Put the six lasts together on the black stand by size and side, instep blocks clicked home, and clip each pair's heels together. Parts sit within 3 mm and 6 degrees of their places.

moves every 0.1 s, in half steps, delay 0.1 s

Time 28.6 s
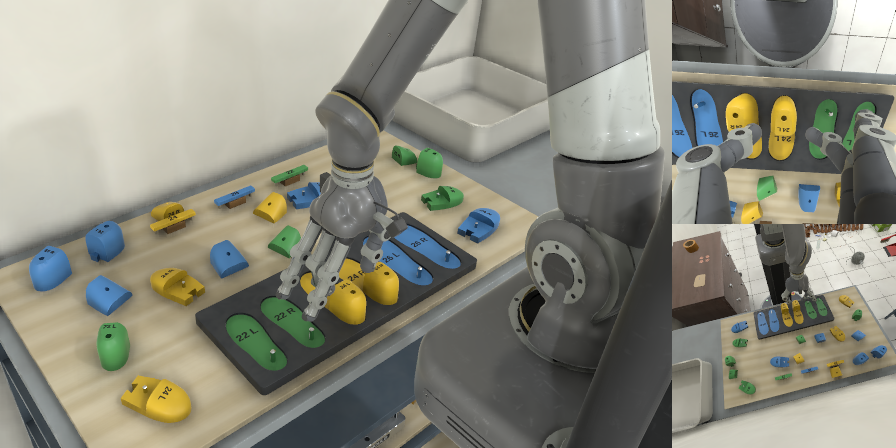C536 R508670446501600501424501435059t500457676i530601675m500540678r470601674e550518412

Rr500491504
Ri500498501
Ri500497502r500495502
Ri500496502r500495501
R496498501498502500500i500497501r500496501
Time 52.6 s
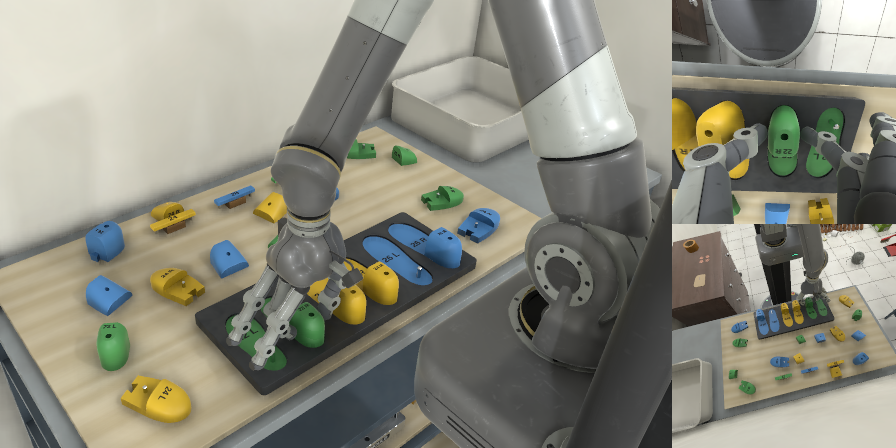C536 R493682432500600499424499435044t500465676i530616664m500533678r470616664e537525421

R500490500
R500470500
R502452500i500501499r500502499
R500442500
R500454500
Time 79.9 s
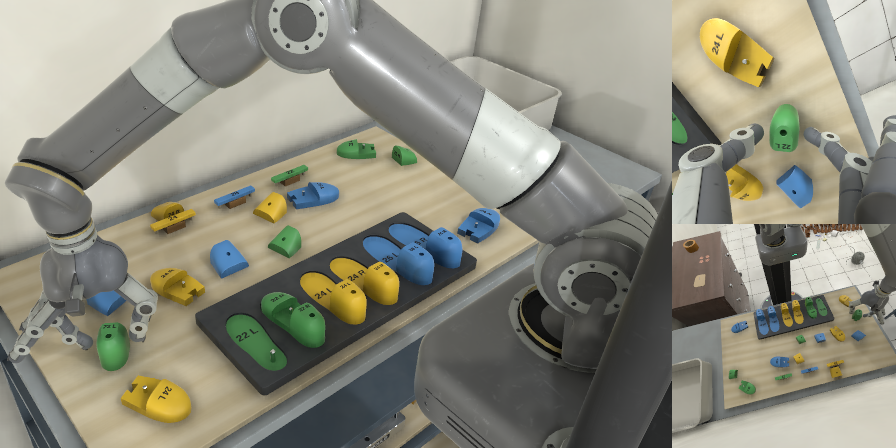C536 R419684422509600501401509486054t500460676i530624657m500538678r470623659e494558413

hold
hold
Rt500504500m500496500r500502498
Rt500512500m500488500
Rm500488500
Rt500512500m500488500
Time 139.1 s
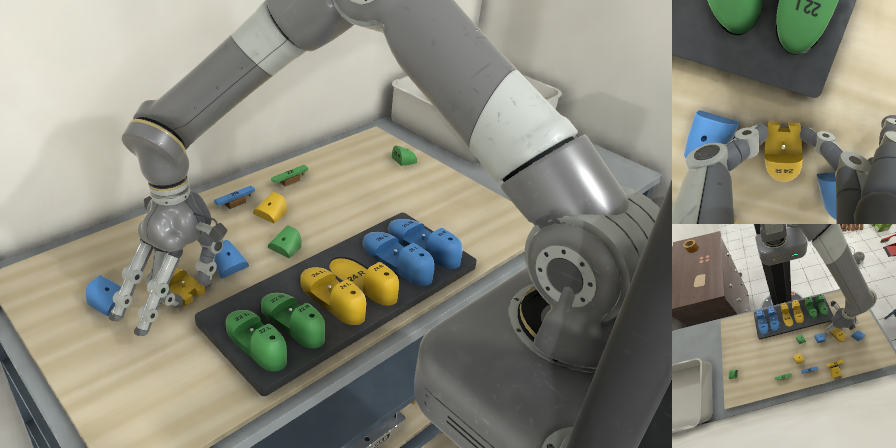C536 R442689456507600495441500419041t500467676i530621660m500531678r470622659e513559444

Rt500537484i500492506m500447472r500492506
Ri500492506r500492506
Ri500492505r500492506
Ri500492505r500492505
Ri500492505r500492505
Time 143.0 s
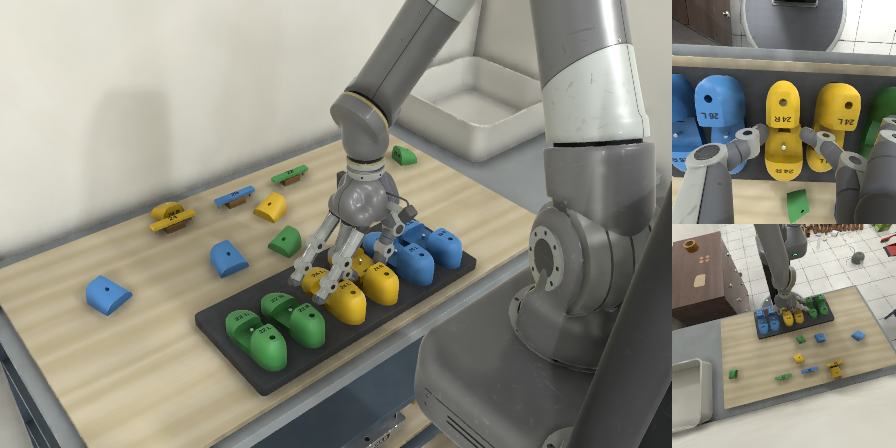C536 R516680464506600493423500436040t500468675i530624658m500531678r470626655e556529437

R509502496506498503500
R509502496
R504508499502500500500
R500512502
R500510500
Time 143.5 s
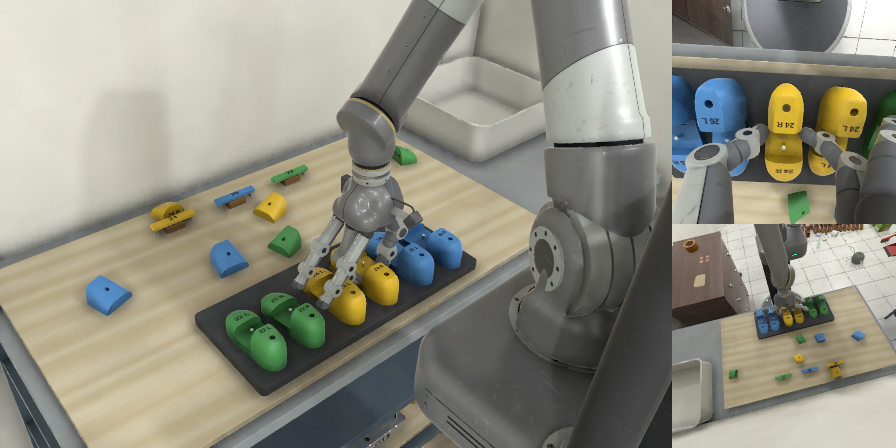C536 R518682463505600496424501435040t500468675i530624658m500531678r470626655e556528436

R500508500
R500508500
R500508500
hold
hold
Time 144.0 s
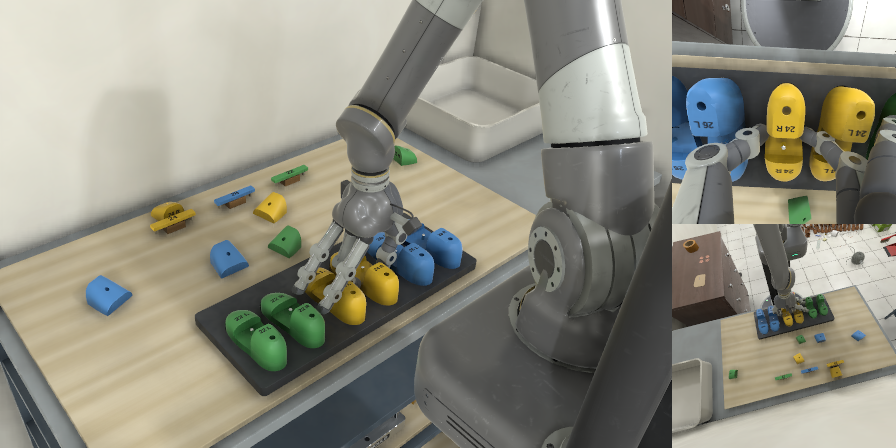C536 R518684463505600496424501435040t500468675i530624658m500531678r470626655e555529438

R500498500t500535485m500449474
Rt500517495i500501499m500473491
Rt500499500i500501500m500499500
R500500500t500498500m500501500
Rt500497500m500502500
Rt500497500m500503500
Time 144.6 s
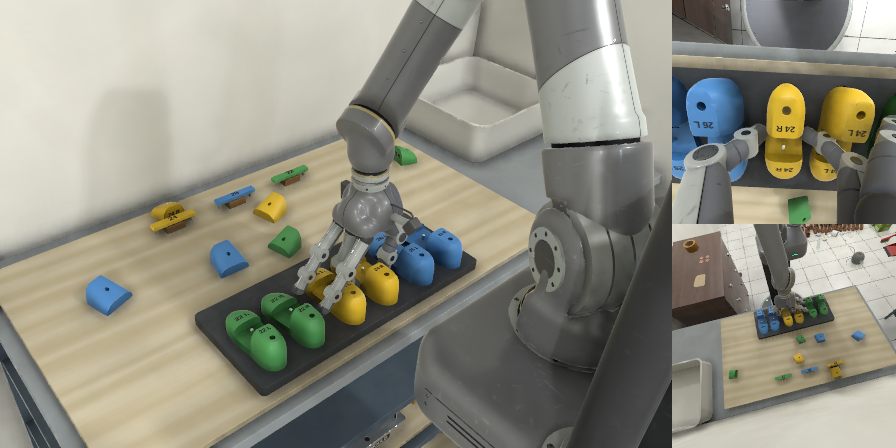C536 R518684463505600496424501435045t500465676i530623658m500533678r470626655e555529438

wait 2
Rr500499501
Rt500499500
Ri500501499
Rt500499500
hold
Rt500499500i500502498
R500484500
R500462500
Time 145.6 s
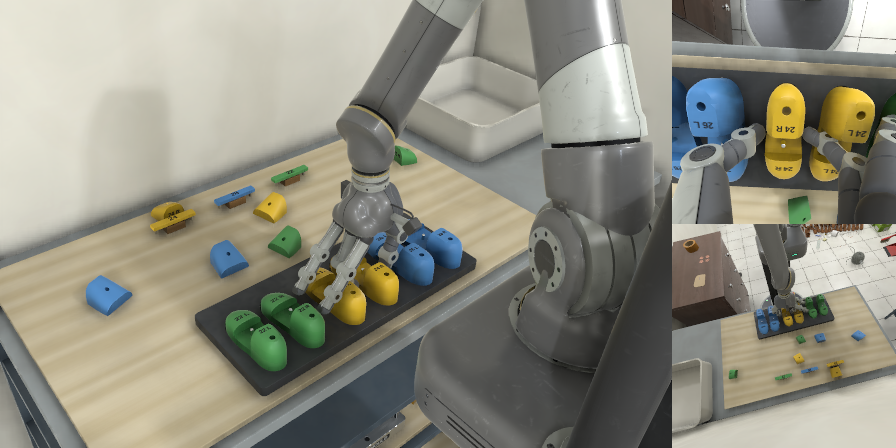C536 R518684463505600496424501435050t500462676i530623659m500536678r470625656e555529438

R491442506
R475432514
R446442528502500502500i500503497
R416466545
R400486554502500502500
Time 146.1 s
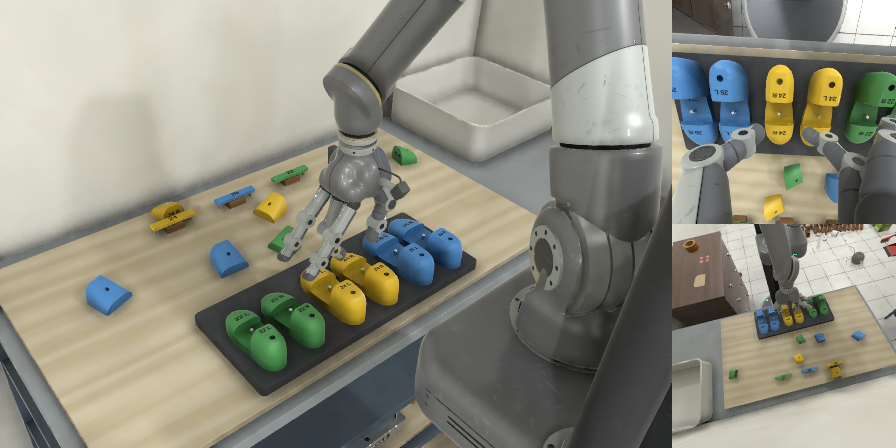C536 R509669468503600497424501435050t500462676i530623659m500536678r470625656e558524430

R396496556504500503500
R396500556506500503500
R396502556505500505500
R398506556503500505500
R398508556503500505500
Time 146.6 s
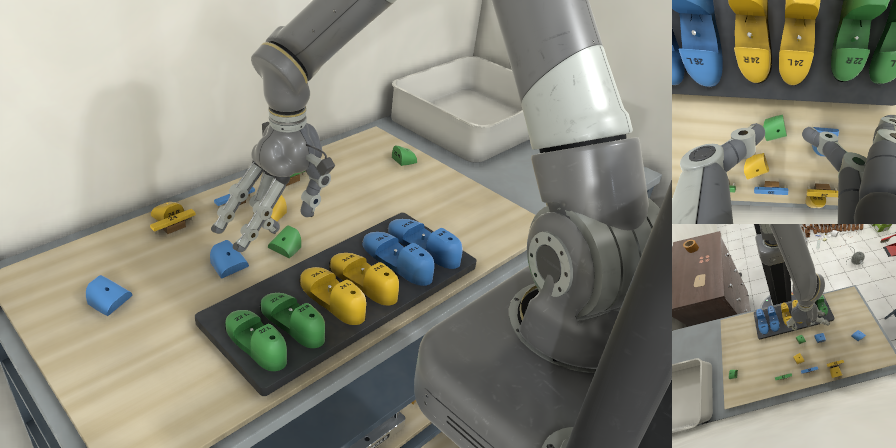C536 R481668483501600500424501435050t500462676i530622659m500536678r470625656e545534441

R396510556505500505500
R398510554505500505500
R398510554505500505500
R398512556505500505500
R400514556505500505500
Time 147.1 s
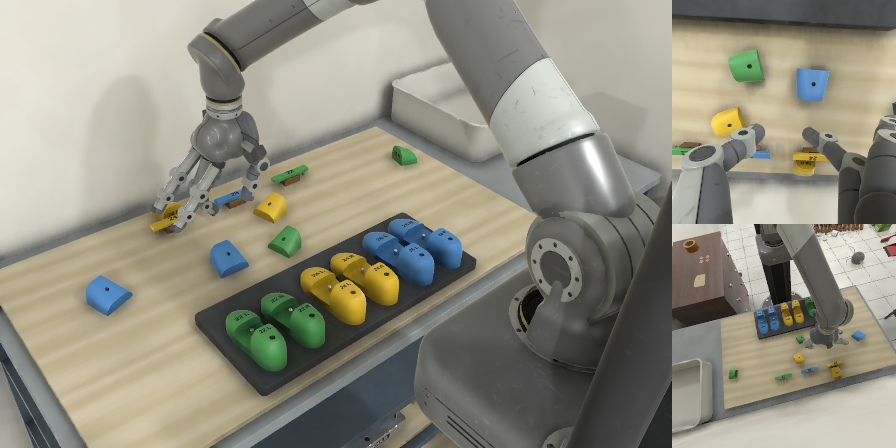C536 R452671498498600502423500436050t500462676i530622659m500536678r470625656e528551450

R404514553505500505500
R411512548
R420512544506498503500
R432512538
R448508529504500503500
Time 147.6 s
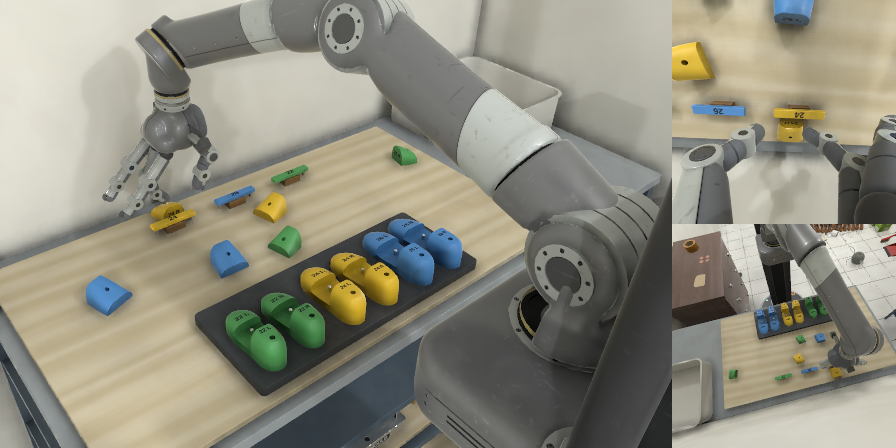C536 R428674511496600505424500435050t500462676i530622659m500536678r470625656e510576453

R466506520504500503500
R484502511504500503500
hold
hold
hold
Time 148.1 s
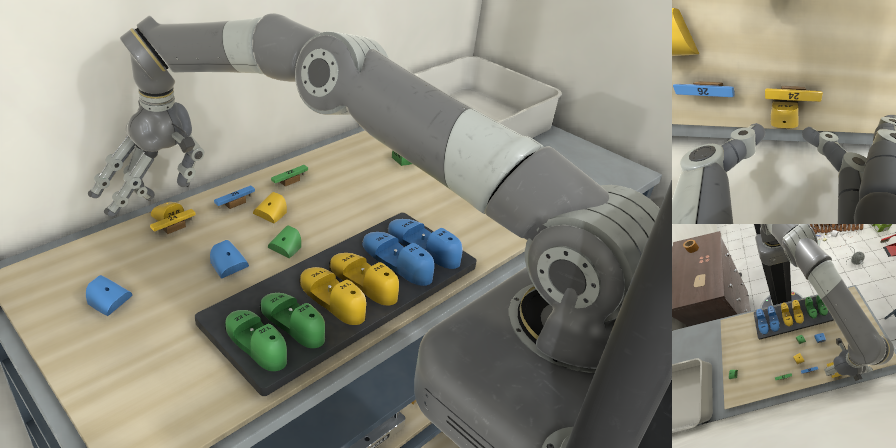C536 R421675514495600507424500435050t500462676i530622659m500536678r470625656e503590451

R500530500t500495500m500505500
R500560500
R500566500m500505500
R498548500
R500524500
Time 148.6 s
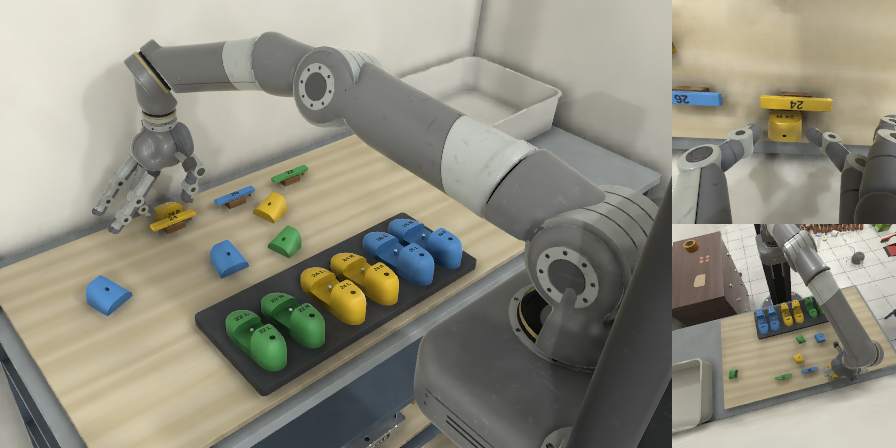C536 R421686514495600507424500435059t500458676i530622659m500540678r470625656e502595452

hold
hold
hold
hold
Rt500504500i500502498m500496500
Rt500512500m500488500
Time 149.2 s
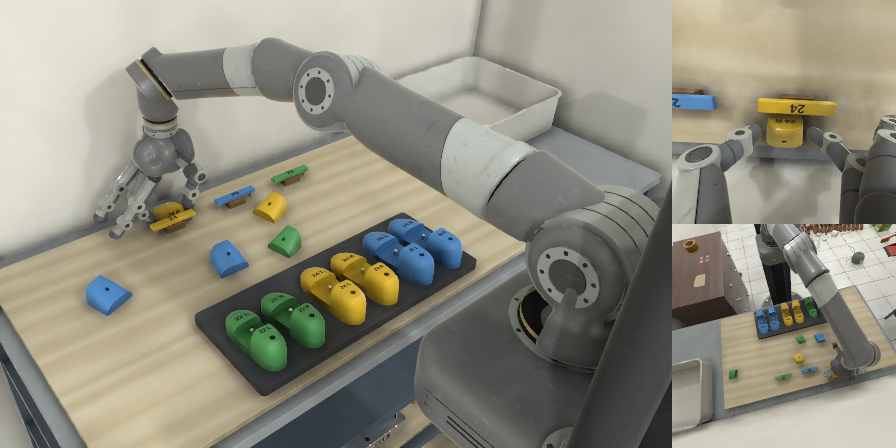C536 R421688514495600507424500435060t500457676i530622659m500541678r470625656e502597452

Rm500488500
Rt500512500i500503497m500488500
Rt500504499i500503498m500491498r500498502
Rt500518494i500499500m500469488r500495505
Rt500531487i500496503m500451475r500493506
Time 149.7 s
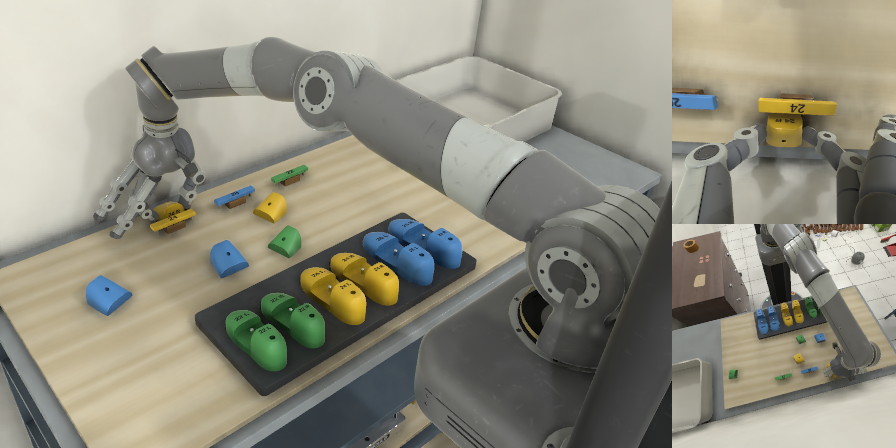C536 R421688514495600507424500435045t500465676i530622659m500533679r470624657e502597452

Rt500535485i500492506m500448472r500493506
Rt500537485i500492506m500446472r500492506
Ri500492506r500492506
Ri500492505r500492506
Ri500492505r500492505
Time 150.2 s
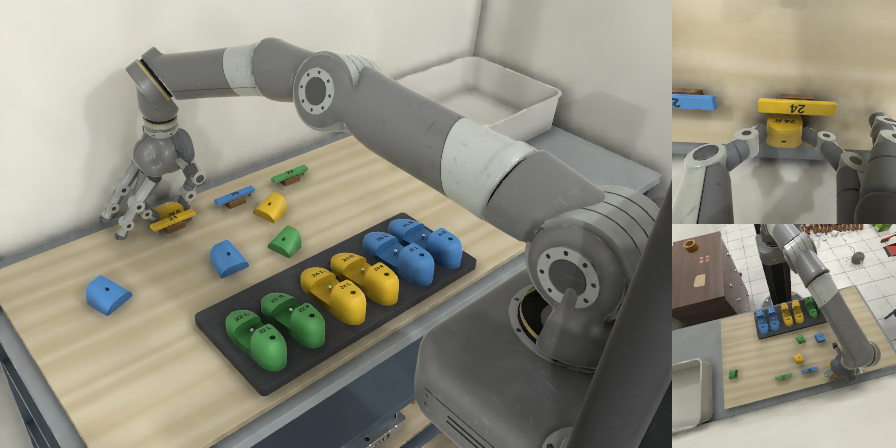C536 R421688514495600507424500435042t500467675i530612667m500532678r470613666e502597452

Ri500492505r500492505
Ri500508495r500509493
Ri500518487r500519486
Ri500519486
Ri500512490r500511491
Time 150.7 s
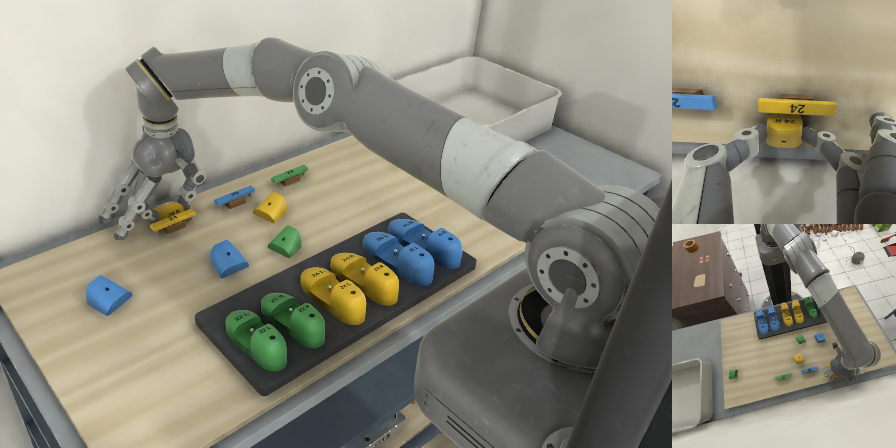C536 R421688514495600507424500435042t500467675i530618663m500532678r470620661e502597452

hold
hold
Ri500502498
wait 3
R500474500
R502450498
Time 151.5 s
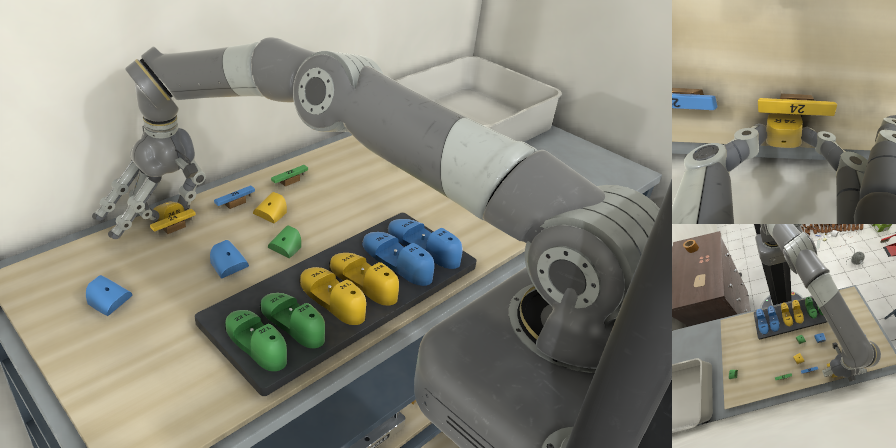C536 R421688514495600507424500435042t500467675i530624658m500532678r470627655e502597452

R520438490
R539444479e547402511
R552448475
R563460467
R570468462
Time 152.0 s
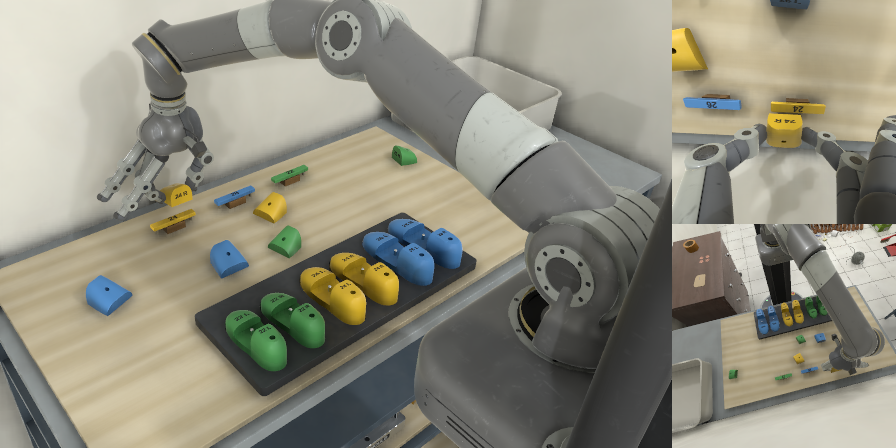C536 R428674511494600507424500435042t500467675i530624658m500532678r470627655e511576453

R582472456
R595474451
R602476446
R604478444
R608482443
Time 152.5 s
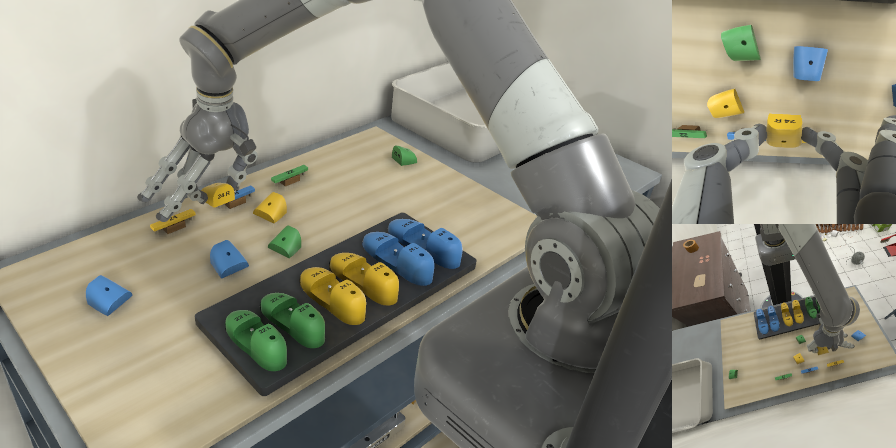C536 R452667499494600508424500435042t500467675i530624658m500532678r470627655e530549449

R608486443
R608490443
R608492443
R608496443
R608498443
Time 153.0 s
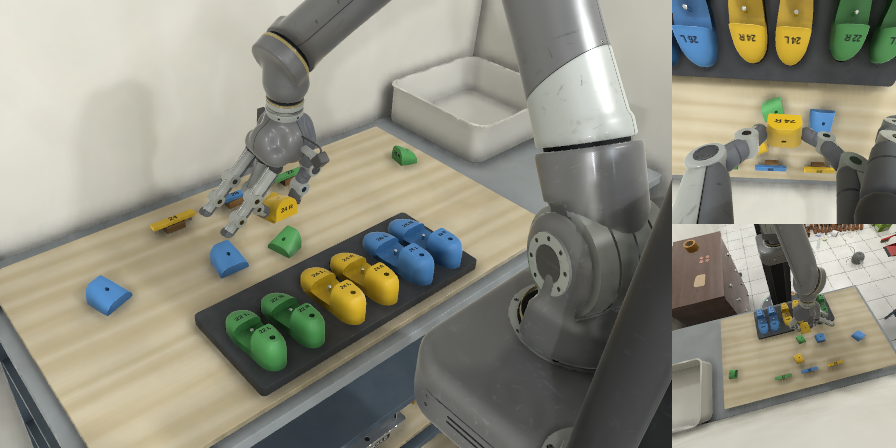C536 R482663483494600508424500435042t500467675i530624657m500532678r470627655e549530437

R608504445
R608512445
R592526452
R568542464
R539550479
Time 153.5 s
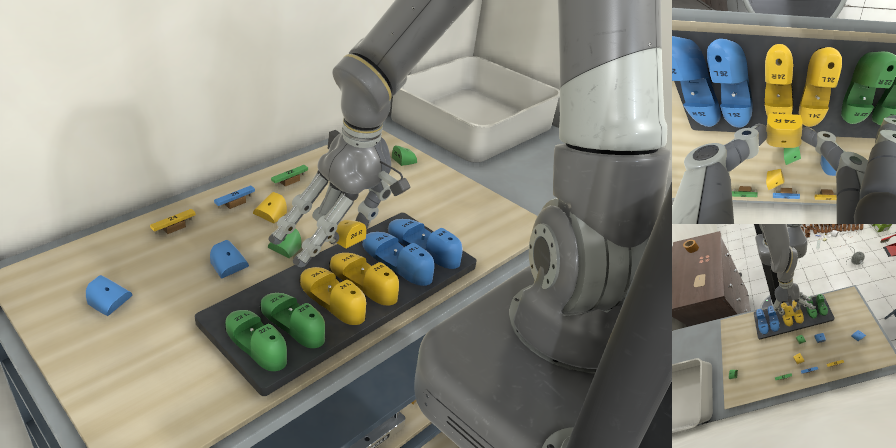C536 R511666469494600507424500435042t500467675i530624657m500532678r470627655e562520423

R516550491
R504536499
R500516500
hold
hold
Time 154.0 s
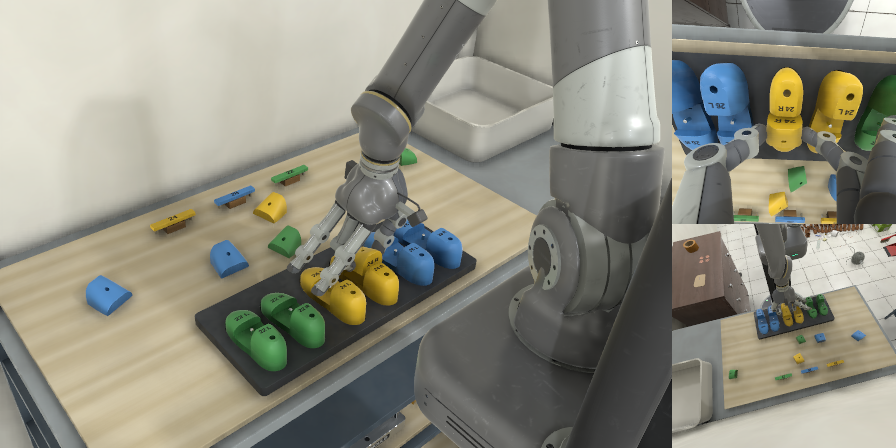C536 R516676466494600507424500435042t500467675i530624657m500532678r470627655e560523428

hold
R500500498
R505502495
R505506495
R502508498
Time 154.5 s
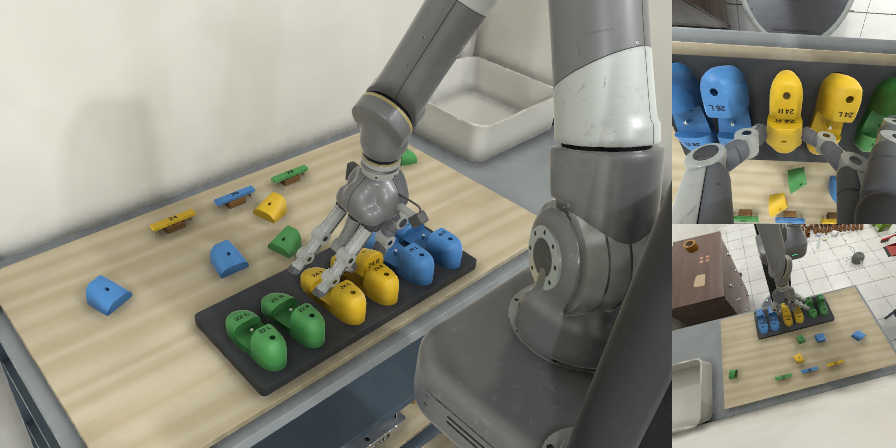C536 R516676465495600507424500435042t500467675i530624657m500532678r470627655e559523428

R500510500
R500510500
R500510500
R500510500
R500510500
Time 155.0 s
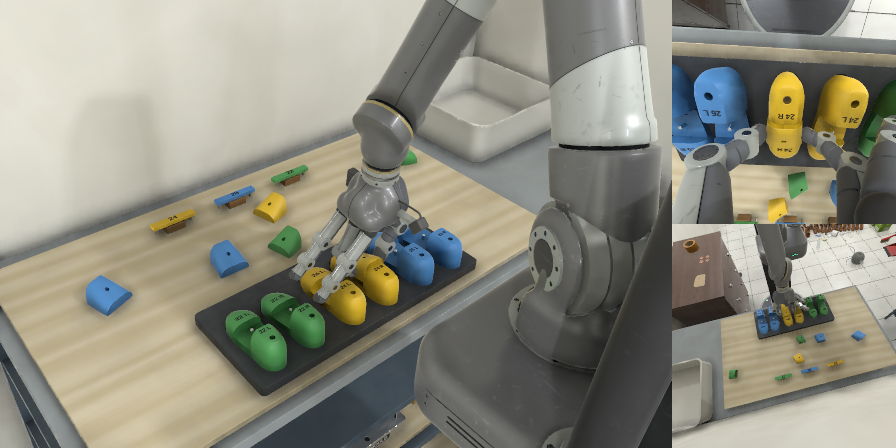C536 R517679465495600507424500435042t500467675i530624657m500532678r470627655e558524430

R500510500
R500510500
R502510500
R500510500
R500514500
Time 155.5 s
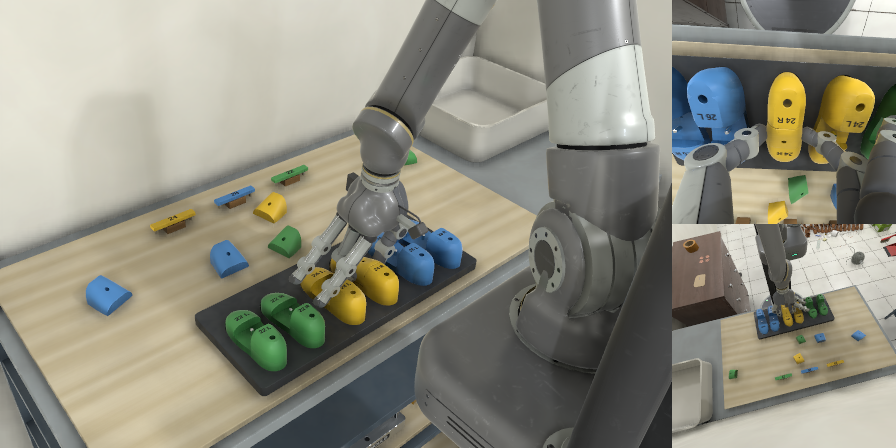C536 R516681465494600507424500435042t500467675i530624657m500532678r470627655e557525432

R500518500498500500500
R500522500
R500526500
R500500502500500500500
R500500500
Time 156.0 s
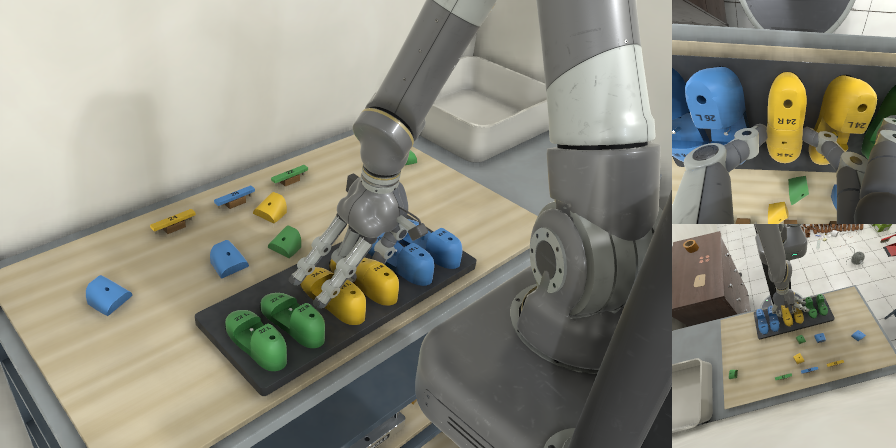C536 R516682465494600507424500435042t500467675i530624657m500532678r470627655e556526433

hold
hold
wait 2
Rt500526491i500502499m500459483
Rt500508498i500501500m500487497
Rt500499500m500501500
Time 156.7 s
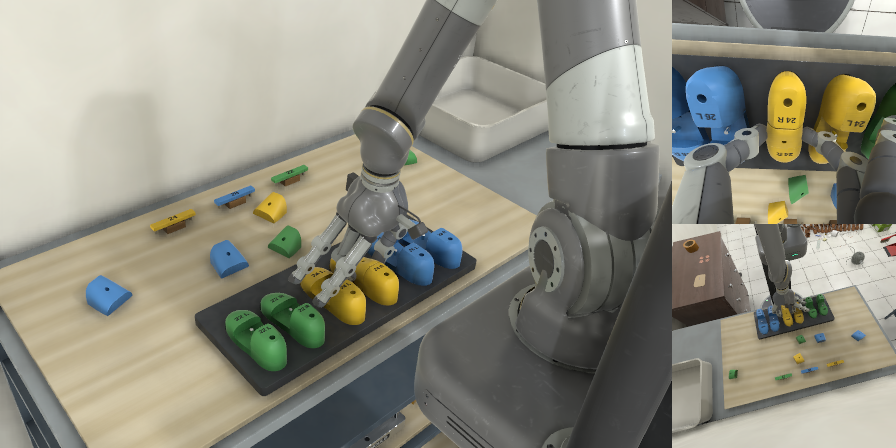C536 R516682466494600507424500435042t500467675i530625657m500532678r470627655e557526432

Rt500498500m500502500
Rt500497500i500499501m500503500
Rt500497500
hold
hold
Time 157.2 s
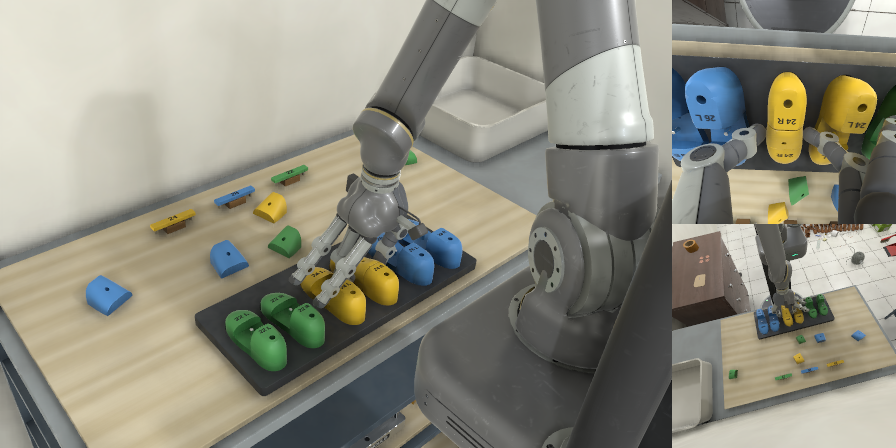C536 R516682465494600507424500435050t500463675i530625657m500536678r470627655e557526432

hold
Rm500501500r500499501
Rt500499501
Rr500498501
Rt500499501r500499501
R500494500t500497500m500503500
R500472498t500497500
R495448503500506500500
R477438516498526500500
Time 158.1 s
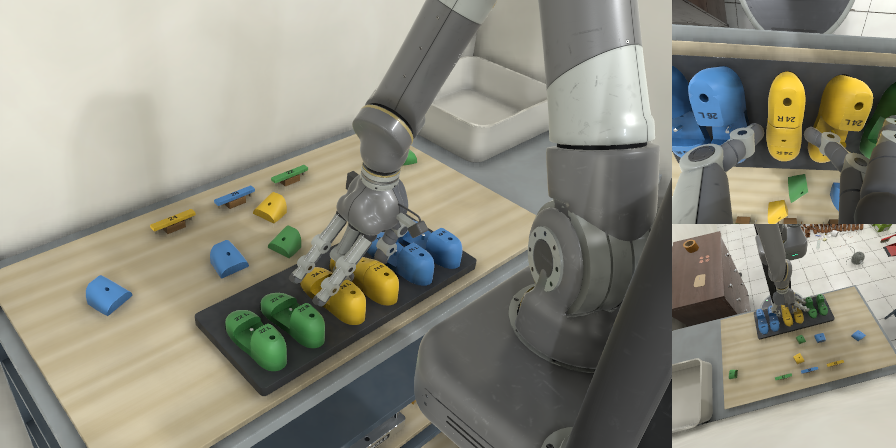C536 R516679465494600507424500435056t500460676i530625657m500539678r470625656e558524430

R453444532498548500500
R434470547500566500500
R424496555500578500500
R420512558500584500500
R418520558500584500500
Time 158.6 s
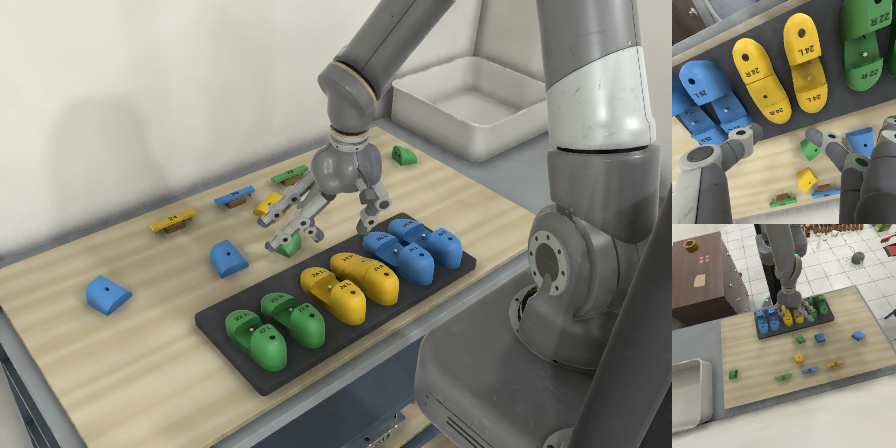C536 R503669475498600508402500479058t500459676i530625657m500540678r470625657e552524427

R420524556500582500500
R427526553502576500500
R441522544502562500500
R458516531502544500500
R479510516502522500500
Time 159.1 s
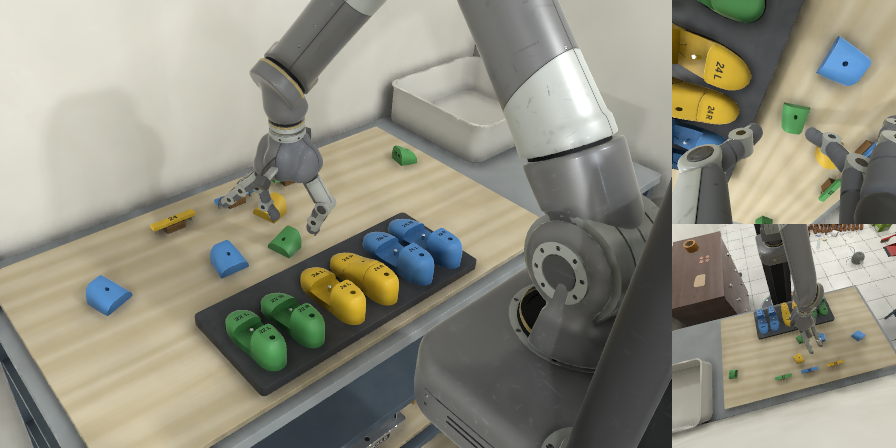C536 R483675489505600507413501550058t500459676i530625657m500540678r470625657e532537436

hold
hold
hold
R502530500
R502558500
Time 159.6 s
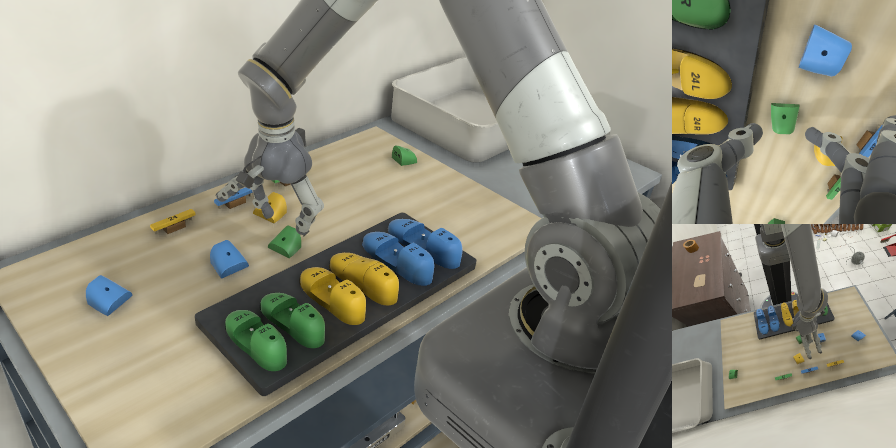C536 R480676491505600507419500558058t500459676i530625657m500540678r470625657e529539437

R500562498
R500544498
R500524498
hold
hold
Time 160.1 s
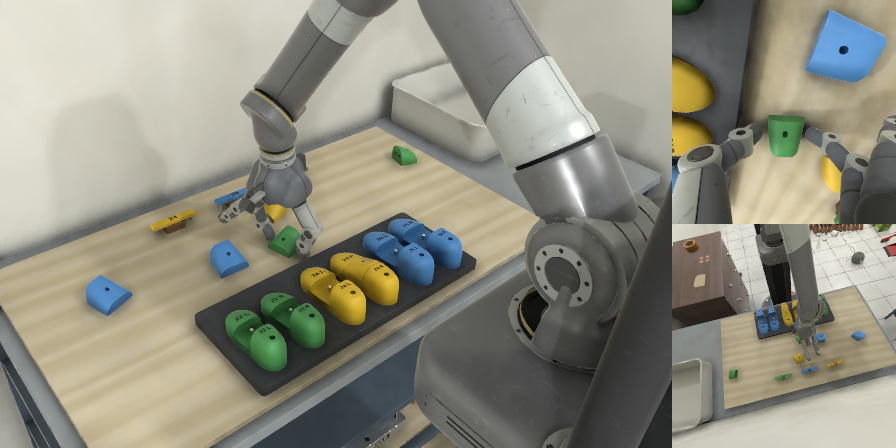C536 R480688491506600507419500558058t500459676i530625657m500540678r470625657e525545442

hold
Rt500504500m500496500
Rt500512500m500488500
Rt500512500
Rt500512500m500488500
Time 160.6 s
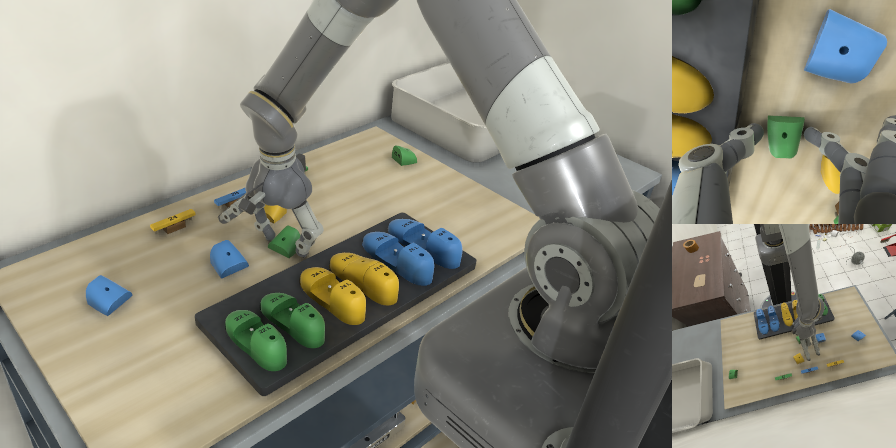C536 R480688491505600507419500558051t500462676i530625657m500536678r470625657e525545442

Rt500505498m500491497r500499501
Rt500518493i500496503m500470488r500496504
Rt500530487i500493506m500452476r500492507
Rt500535485i500492507m500449473r500491508
Rt500537484i500492506m500448472r500492507
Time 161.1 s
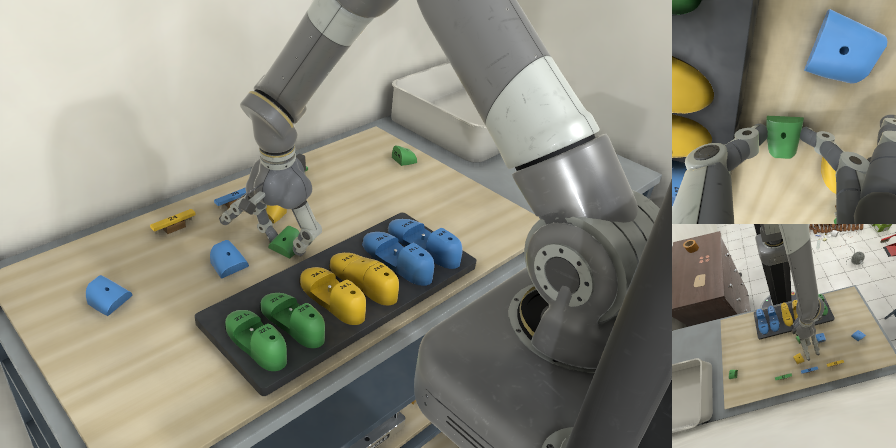C536 R480688491505600507419500558040t500467676i530621660m500531677r470622660e525545442

Ri500492506r500491506
Rt500536485i500492506r500493505
Ri500492505r500495503
hold
Ri500510492r500508494
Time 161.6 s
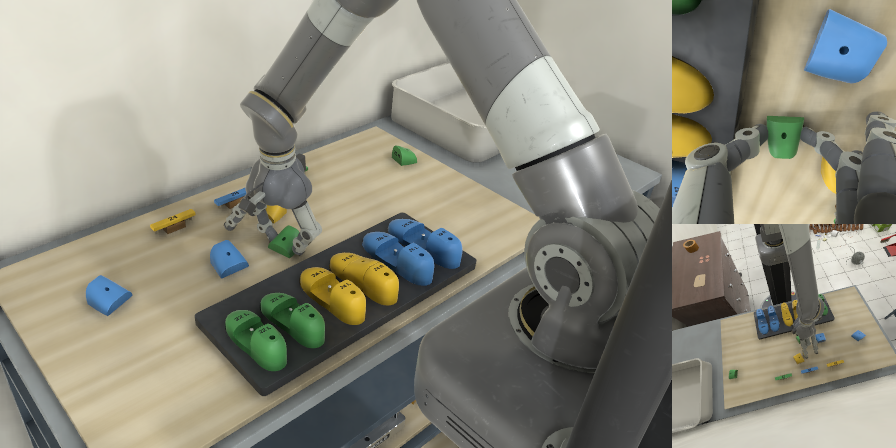C536 R480688491505600507419500558039t500468675i530610669m500531677r470606672e525545442

Ri500517487r500508495
Ri500518486
Ri500511491r500508494
Rr500508494
Rr500508494
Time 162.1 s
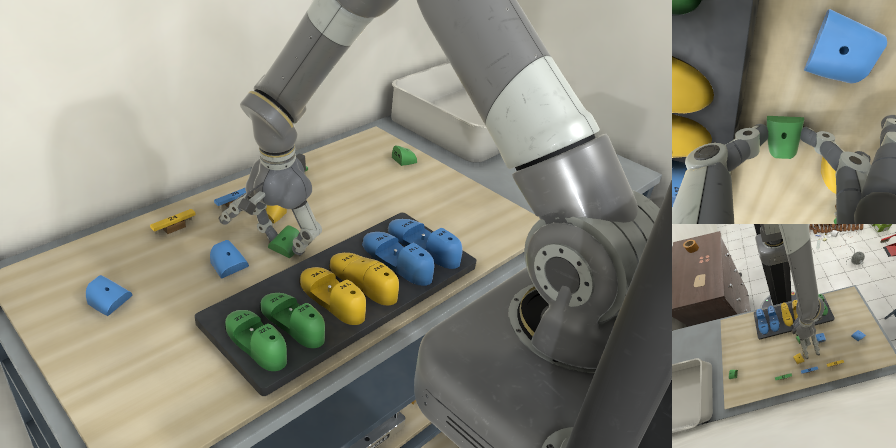C536 R480688491505600507419500558039t500468675i530624657m500531677r470610669e525545442

hold
hold
hold
hold
R500476500500502500500
